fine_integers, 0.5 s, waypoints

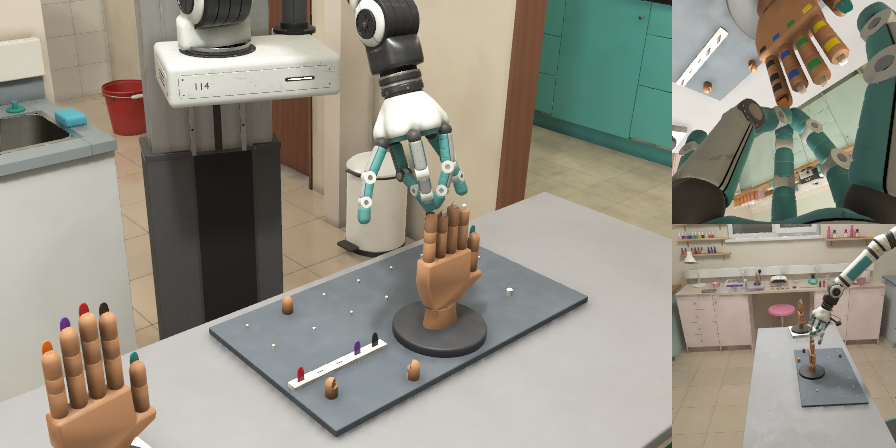R 643 179 239, 39 11 -91, 88 25 41, 0, tips 0 -1 142, 89 -29 145, 6 8 147, -5 8 148, -89 -29 145. Base. Camera 1578 -270 685, -86 29 -43, 32 95 1
64288,17945,23866,17100,22762,4882,0,0,-112,14243,8889,-2872,14475,555,777,14731,-545,794,14797,-8885,-2891,14508,0,0,0

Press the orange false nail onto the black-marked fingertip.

64359,17961,23163,17085,22767,4882,3589,0,2447,11984,8901,-2866,14467,-1550,-2107,11678,1582,-2160,11623,-8925,-2893,14508,1,-12,0
